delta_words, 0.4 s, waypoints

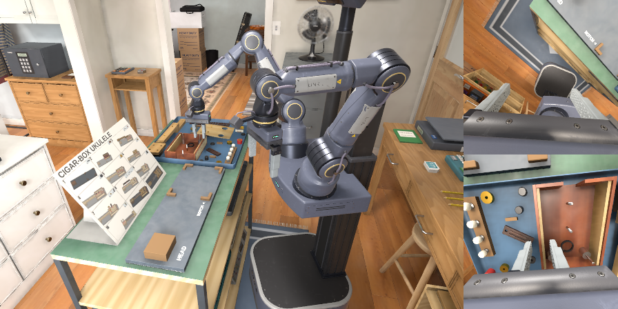R -165 657 1293, 0 100 0, -98 0 21, 32. L 80 453 720, 0 100 0, -43 0 91, 110. Base. Camera 1606, -1 51 86, 100 2 0

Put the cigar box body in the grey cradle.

R down 71 near 1 tipaway 0 L left 2 down 1 away 1 B500500500
